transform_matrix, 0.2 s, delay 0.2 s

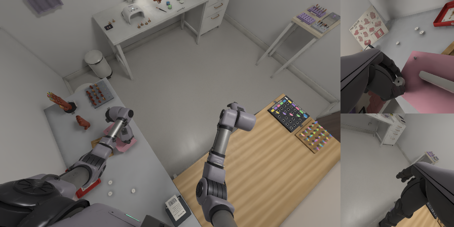R 597 -185 315, 0 0 -100, 100 0 0, 96, tips 15 -12 123, 26 105 124, 5 106 125, -16 106 122, -40 102 103. L 268 355 132, 1 -5 -100, 82 56 -2, 16, tips 15 -29 124, 22 -61 125, 5 -59 125, -12 -43 56, -28 -40 51. Base. Camera 212 21 1052, 34 14 -93, 38 -93 0
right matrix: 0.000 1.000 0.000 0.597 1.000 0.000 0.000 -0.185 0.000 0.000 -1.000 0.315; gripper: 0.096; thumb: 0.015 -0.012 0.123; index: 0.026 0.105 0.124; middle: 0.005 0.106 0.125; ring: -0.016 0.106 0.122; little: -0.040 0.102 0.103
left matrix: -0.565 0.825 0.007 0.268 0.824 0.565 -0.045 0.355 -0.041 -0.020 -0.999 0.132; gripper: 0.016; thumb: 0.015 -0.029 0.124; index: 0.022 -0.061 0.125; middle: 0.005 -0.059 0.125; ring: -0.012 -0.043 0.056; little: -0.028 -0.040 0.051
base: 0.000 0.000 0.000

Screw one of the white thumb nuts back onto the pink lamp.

left matrix: -0.621 0.784 0.007 0.267 0.783 0.621 -0.038 0.356 -0.034 -0.018 -0.999 0.132; gripper: 0.019; thumb: 0.015 -0.027 0.124; index: 0.022 -0.063 0.125; middle: 0.005 -0.061 0.125; little: -0.027 -0.040 0.051
